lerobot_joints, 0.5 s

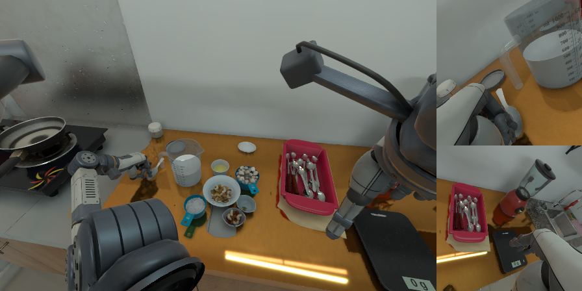R joints 126 8 -77 111 -87 102 -78, 318 63 329, 0 0 -100, 100 0 0, 96, tips 15 -12 123, 21 106 124, 4 106 125, -13 107 122, -28 104 102. L joints -26 26 88 81 74 -82 -50, 143 587 14, 27 -9 -96, -89 -40 -21, 0, tips 22 -44 81, 17 -49 125, 6 -44 74, -10 -40 67, -22 -38 60. Torso joints 558. Camera 91 68 539, 46 61 -64, 80 -60 0
{"right_j1.pos": 126.0, "right_j2.pos": 8.2, "right_j3.pos": -77.3, "right_j4.pos": 110.5, "right_j5.pos": -86.5, "right_j6.pos": 102.0, "right_j7.pos": -77.5, "right_grip.pos": 100, "right_thumb_x.pos": 14.9, "right_thumb_y.pos": -12.0, "right_thumb_z.pos": 123.1, "right_index_x.pos": 21.1, "right_index_y.pos": 105.6, "right_index_z.pos": 124.2, "right_middle_x.pos": 3.9, "right_middle_y.pos": 106.3, "right_middle_z.pos": 125.3, "right_ring_x.pos": -12.6, "right_ring_y.pos": 106.7, "right_ring_z.pos": 121.6, "right_little_x.pos": -28.2, "right_little_y.pos": 104.3, "right_little_z.pos": 102.2, "left_j1.pos": -26.2, "left_j2.pos": 26.1, "left_j3.pos": 87.7, "left_j4.pos": 81.1, "left_j5.pos": 73.7, "left_j6.pos": -82.4, "left_j7.pos": -50.2, "left_grip.pos": 0, "left_thumb_x.pos": 21.6, "left_thumb_y.pos": -43.8, "left_thumb_z.pos": 80.5, "left_index_x.pos": 16.9, "left_index_y.pos": -49.1, "left_index_z.pos": 124.9, "left_middle_x.pos": 6.1, "left_middle_y.pos": -43.5, "left_middle_z.pos": 74.5, "left_ring_x.pos": -9.6, "left_ring_y.pos": -40.1, "left_ring_z.pos": 66.6, "left_little_x.pos": -22.1, "left_little_y.pos": -38.5, "left_little_z.pos": 59.8, "t1.pos": 558.3}

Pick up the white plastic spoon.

{"right_j1.pos": 126.1, "right_j2.pos": 8.2, "right_j3.pos": -77.3, "right_j4.pos": 110.5, "right_j5.pos": -86.5, "right_j6.pos": 102.0, "right_j7.pos": -77.5, "right_grip.pos": 100, "right_thumb_x.pos": 14.9, "right_thumb_y.pos": -12.0, "right_thumb_z.pos": 123.1, "right_index_x.pos": 21.1, "right_index_y.pos": 105.6, "right_index_z.pos": 124.2, "right_middle_x.pos": 3.9, "right_middle_y.pos": 106.3, "right_middle_z.pos": 125.3, "right_ring_x.pos": -12.6, "right_ring_y.pos": 106.7, "right_ring_z.pos": 121.6, "right_little_x.pos": -28.2, "right_little_y.pos": 104.3, "right_little_z.pos": 102.2, "left_j1.pos": -27.4, "left_j2.pos": 10.4, "left_j3.pos": 92.6, "left_j4.pos": 100.0, "left_j5.pos": 68.3, "left_j6.pos": -78.3, "left_j7.pos": -38.8, "left_grip.pos": 0, "left_thumb_x.pos": 21.4, "left_thumb_y.pos": -43.5, "left_thumb_z.pos": 80.7, "left_index_x.pos": 17.9, "left_index_y.pos": -45.7, "left_index_z.pos": 123.4, "left_middle_x.pos": 6.3, "left_middle_y.pos": -43.3, "left_middle_z.pos": 74.5, "left_ring_x.pos": -9.7, "left_ring_y.pos": -40.1, "left_ring_z.pos": 66.5, "left_little_x.pos": -22.0, "left_little_y.pos": -38.5, "left_little_z.pos": 59.7, "t1.pos": 558.2}
